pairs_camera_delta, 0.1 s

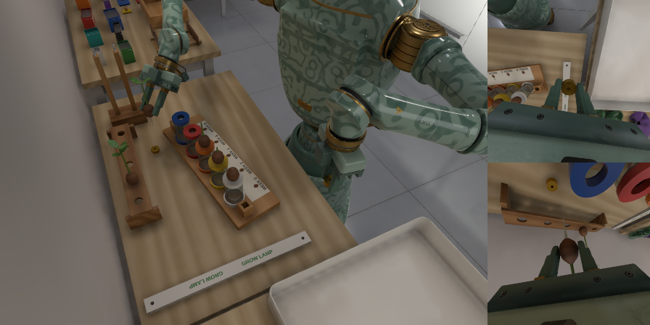R -278 -157 981, -36 93 7, 88 36 -31, 35. L 184 38 703, 1 65 76, 25 74 -63, 27. Base. Camera 821, -1 -65 -76

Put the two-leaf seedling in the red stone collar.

R: position x=+50 y=+0 z=-14 rotation rx=+0.0 ry=-5.8 rz=-7.6 grip=-2 | L: position x=+0 y=+0 z=+0 grip=-8
